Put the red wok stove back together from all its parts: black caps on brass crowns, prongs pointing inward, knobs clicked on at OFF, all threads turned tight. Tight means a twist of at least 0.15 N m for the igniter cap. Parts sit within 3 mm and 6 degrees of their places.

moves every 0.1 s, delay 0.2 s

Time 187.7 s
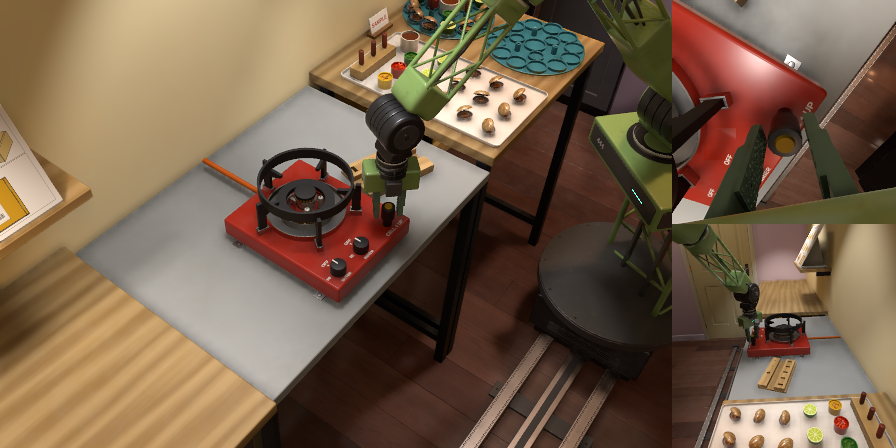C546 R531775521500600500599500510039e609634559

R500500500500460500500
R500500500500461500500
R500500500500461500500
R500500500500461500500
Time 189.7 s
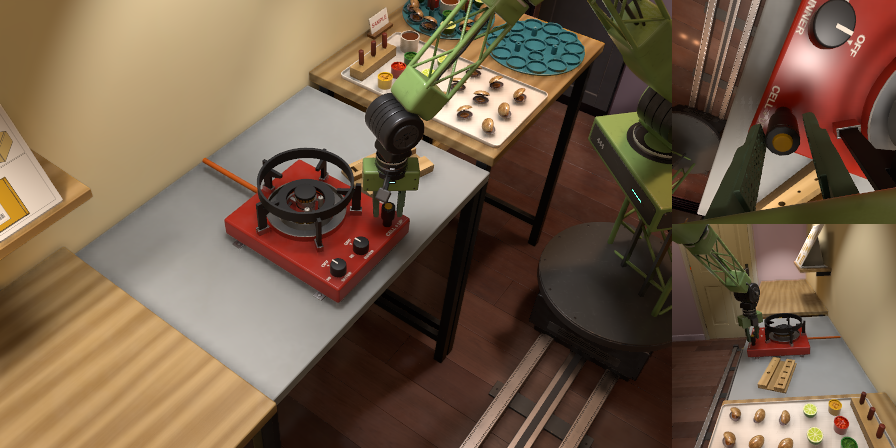C546 R531775521500600500400500498039e609635559

R500500500500461500500
R500500500500461500500
R500500500500461500500
R500500500500461500500
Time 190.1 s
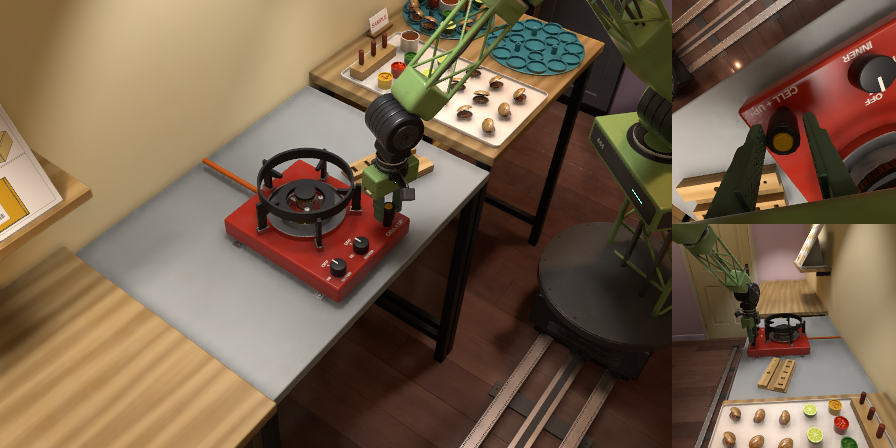C546 R531775522500600500424500435039e609635559

R500500500500460500500
R500500500500460500500
R500500500500461500500
R500500500500463500500
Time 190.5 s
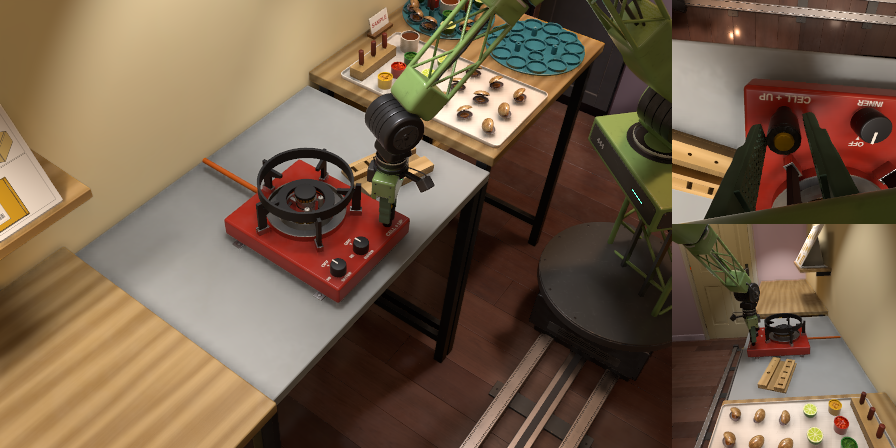C546 R531775522500600500475500403039e609635559

R500500500499476500500
R500500500499491500500
hold
R500500499500500500484
